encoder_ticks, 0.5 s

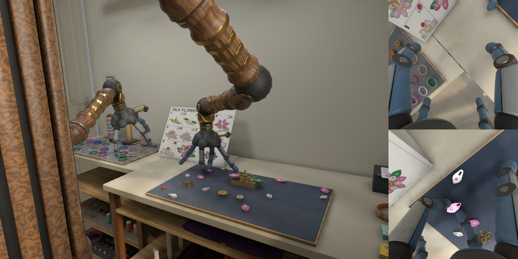R joints 18 55 -92 70 57 -77 -132, 692 2 33, 0 0 -100, -99 -14 0, 22, tips 0 -21 178, 137 0 165, 0 21 179, -137 0 165. L joints 6 0 10 120 5 -100 76, 582 355 144, 34 0 -94, 0 -100 0, 195, tips 0 110 179, 110 0 179, 0 -110 179, -110 0 179. Torso joints 492. Base. Camera -298 -603 470, 81 55 -21, 55 -83 -4
2247,2672,1007,2842,2694,1169,550,22,0,-21,178,137,0,165,0,21,179,-137,0,165,2118,2044,2157,3416,2110,907,2915,195,0,110,179,110,0,179,0,-110,179,-110,0,179,492,0,0,2048

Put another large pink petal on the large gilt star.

2352,2658,1049,2963,2656,1070,843,8,0,-19,177,137,0,166,0,18,177,-137,0,166,2118,2044,2157,3416,2110,907,2915,195,0,110,179,110,0,179,0,-110,179,-110,0,179,492,0,0,2048
